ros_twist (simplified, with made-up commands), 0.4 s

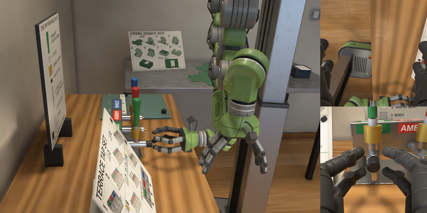R 326 291 97, 98 17 0, 17 -98 0, 25, tips 18 -21 146, 18 20 146, -18 21 146, -18 -20 147. L 114 596 208, 0 0 -100, 99 13 0, 126, tips 18 74 147, 18 -74 147, -18 -74 147, -18 74 147. Base. Camera 278 1280 648, 4 -92 -39, -100 -6 4

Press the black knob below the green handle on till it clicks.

right_twist: {linear: {x: 0.000, y: 0.000, z: 0.000}, angular: {x: 0.00, y: 0.00, z: 0.00}}
right_gripper: {position: 0.011}
right_thumb: {thumb_x: 0.000, thumb_y: 0.008, thumb_z: 0.000}
right_index: {index_x: 0.000, index_y: -0.011, index_z: 0.000}
right_middle: {middle_x: 0.000, middle_y: -0.009, middle_z: 0.000}
right_ring: {ring_x: 0.000, ring_y: 0.012, ring_z: 0.000}
left_twist: {linear: {x: 0.000, y: 0.000, z: 0.000}, angular: {x: 0.00, y: 0.00, z: 0.00}}
left_gripper: {position: 0.126}
left_thumb: {thumb_x: 0.000, thumb_y: 0.000, thumb_z: 0.000}
left_index: {index_x: 0.000, index_y: 0.000, index_z: 0.000}
left_middle: {middle_x: 0.000, middle_y: 0.000, middle_z: 0.000}
left_ring: {ring_x: 0.000, ring_y: 0.000, ring_z: 0.000}
cmd_vel: {linear: {x: 0.000, y: 0.000}, angular: {z: 0.000}}
